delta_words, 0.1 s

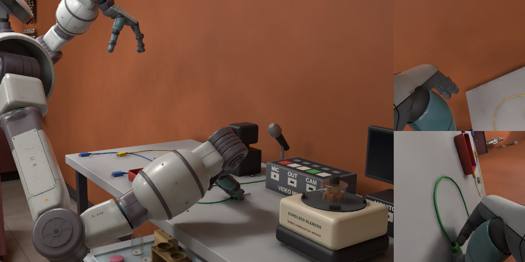R 116 444 1341, 53 76 38, -54 -5 84, 4, tips 20 41 151, 24 76 153, 8 54 90. L -273 34 1882, 0 100 0, -73 -1 -69, 119, tips 22 14 152, 30 -130 154, 6 -130 154. Base. Camera 462, 0 19 98, 100 0 0

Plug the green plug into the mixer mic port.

R up 4 tipaway 0 close 4t502511498i502489498m500500496 L right 0 B500500500
